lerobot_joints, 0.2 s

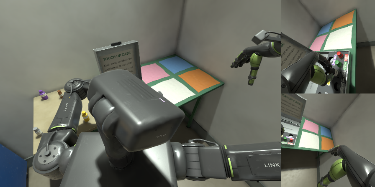R joints 24 117 20 92 116 -94 11, 315 -451 1197, 0 0 -100, 100 0 0, 96, tips 15 -12 123, 21 106 124, 4 106 125, -13 107 122, -28 104 102. L joints 94 10 -84 108 57 -87 79, 435 -88 912, 4 -2 -100, -95 32 -5, 13, tips 15 -29 124, 23 -59 125, 6 -55 125, -10 -43 56, -22 -42 51. Torso joints 293. Base. Camera -129 -58 1497, 73 1 -68, 1 -100 -1
{"right_j1.pos": 24.0, "right_j2.pos": 116.9, "right_j3.pos": 19.9, "right_j4.pos": 91.8, "right_j5.pos": 116.4, "right_j6.pos": -94.0, "right_j7.pos": 10.5, "right_grip.pos": 100, "right_thumb_x.pos": 14.9, "right_thumb_y.pos": -12.0, "right_thumb_z.pos": 123.1, "right_index_x.pos": 21.1, "right_index_y.pos": 105.6, "right_index_z.pos": 124.2, "right_middle_x.pos": 3.9, "right_middle_y.pos": 106.3, "right_middle_z.pos": 125.3, "right_ring_x.pos": -12.5, "right_ring_y.pos": 106.7, "right_ring_z.pos": 121.6, "right_little_x.pos": -28.2, "right_little_y.pos": 104.4, "right_little_z.pos": 102.2, "left_j1.pos": 94.1, "left_j2.pos": 10.4, "left_j3.pos": -84.3, "left_j4.pos": 108.3, "left_j5.pos": 57.0, "left_j6.pos": -86.8, "left_j7.pos": 78.9, "left_grip.pos": 13, "left_thumb_x.pos": 14.6, "left_thumb_y.pos": -29.2, "left_thumb_z.pos": 124.0, "left_index_x.pos": 22.9, "left_index_y.pos": -58.9, "left_index_z.pos": 125.4, "left_middle_x.pos": 6.0, "left_middle_y.pos": -54.9, "left_middle_z.pos": 125.2, "left_ring_x.pos": -10.2, "left_ring_y.pos": -43.2, "left_ring_z.pos": 55.9, "left_little_x.pos": -21.8, "left_little_y.pos": -41.7, "left_little_z.pos": 50.8, "t1.pos": 293.1, "forward.pos": 0.0, "left.pos": 0.0, "turn_left.pos": 0.0}

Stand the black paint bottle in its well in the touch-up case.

{"right_j1.pos": 24.0, "right_j2.pos": 116.9, "right_j3.pos": 19.9, "right_j4.pos": 91.8, "right_j5.pos": 116.4, "right_j6.pos": -94.0, "right_j7.pos": 10.5, "right_grip.pos": 100, "right_thumb_x.pos": 14.9, "right_thumb_y.pos": -12.0, "right_thumb_z.pos": 123.1, "right_index_x.pos": 21.1, "right_index_y.pos": 105.6, "right_index_z.pos": 124.3, "right_middle_x.pos": 3.9, "right_middle_y.pos": 106.3, "right_middle_z.pos": 125.3, "right_ring_x.pos": -12.6, "right_ring_y.pos": 106.7, "right_ring_z.pos": 121.6, "right_little_x.pos": -28.2, "right_little_y.pos": 104.3, "right_little_z.pos": 102.2, "left_j1.pos": 93.4, "left_j2.pos": 10.6, "left_j3.pos": -84.9, "left_j4.pos": 108.4, "left_j5.pos": 56.1, "left_j6.pos": -86.4, "left_j7.pos": 79.1, "left_grip.pos": 0, "left_thumb_x.pos": 16.4, "left_thumb_y.pos": -39.5, "left_thumb_z.pos": 121.1, "left_index_x.pos": 21.4, "left_index_y.pos": -49.4, "left_index_z.pos": 122.1, "left_middle_x.pos": 6.0, "left_middle_y.pos": -53.6, "left_middle_z.pos": 124.8, "left_ring_x.pos": -10.4, "left_ring_y.pos": -43.5, "left_ring_z.pos": 55.7, "left_little_x.pos": -21.4, "left_little_y.pos": -41.6, "left_little_z.pos": 50.7, "t1.pos": 293.1, "forward.pos": 0.0, "left.pos": 0.0, "turn_left.pos": 0.0}
